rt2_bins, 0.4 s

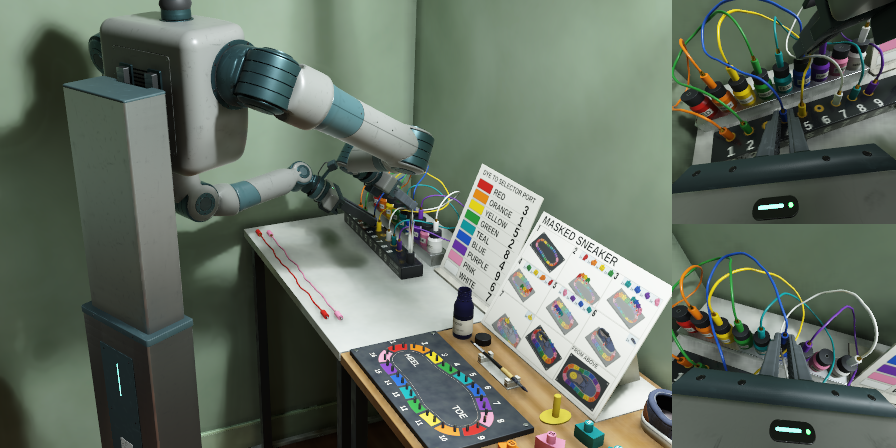R 765 -84 941, 72 -23 -66, -30 -95 0, 12. L 723 24 876, 63 -54 -56, -65 -76 -1, 12. Base. Camera -1036 -1377 1813, 69 61 -39, 66 -75 -1

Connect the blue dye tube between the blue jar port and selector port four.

0 128 128 117 128 129 127 254 128 128 129 127 128 128 255 128 128 128
